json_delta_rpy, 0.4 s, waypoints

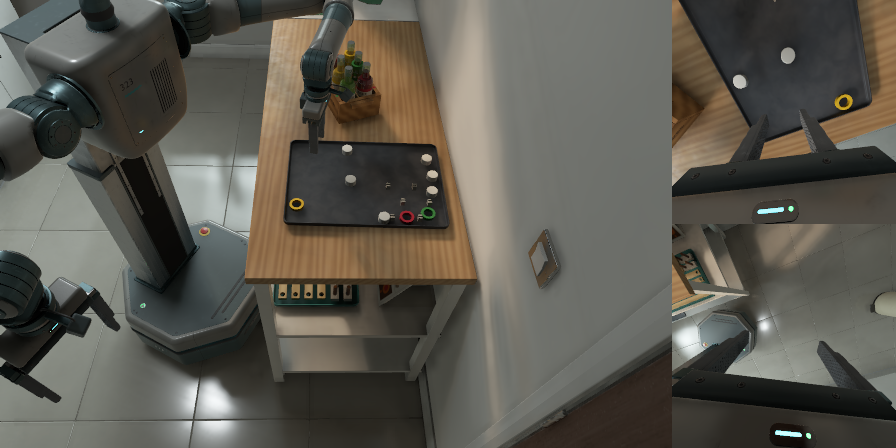R 415 -551 1151, 0 0 -100, 0 -100 0, 128. L 437 263 984, 0 1 -100, 22 -98 -1, 58. Base. Camera 903 -629 1941, -24 54 -80, 89 45 4

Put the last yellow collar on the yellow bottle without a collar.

{"right": {"position": {"x": 0.1, "y": -0.5, "z": -0.2}, "rotation": {"roll": 0.0, "pitch": -0.1, "yaw": 0.0}}, "left": {"position": {"x": 17.2, "y": -159.8, "z": -72.0}, "rotation": {"roll": -0.4, "pitch": -0.2, "yaw": 1.3}}}
